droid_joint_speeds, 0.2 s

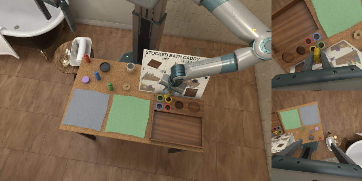R joints 110 38 -87 116 -69 96 -100, 499 -153 1301, 0 0 -100, 0 -100 0, 128. L joints 79 72 -115 126 64 -64 61, 398 393 921, 0 -1 -100, 0 -100 1, 29. Torso joints 872. Base. Camera 824 390 1858, -34 -17 -92, -49 87 2

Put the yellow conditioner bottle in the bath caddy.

[0.00, 0.00, 0.00, -0.01, 0.00, 0.00, -0.01, 0.00, -0.04, 0.05, -0.01, -0.06, -0.02, 0.06, -0.09, 0.86, 0.000, 0.000, 0.000, 0.00]
